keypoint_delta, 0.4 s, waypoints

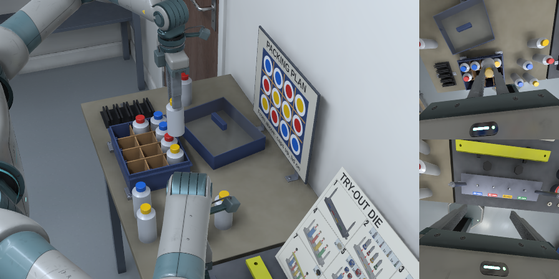R -28 1013 769, 0 100 0, 30 0 -95, 128. L -85 981 1354, 1 100 0, 35 0 -94, 25. Base. Camera 1228, 1 64 77, 100 -1 0

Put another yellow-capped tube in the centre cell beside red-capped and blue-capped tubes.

R500500501499500499499499499 L410517546496501505500501496 B500500500
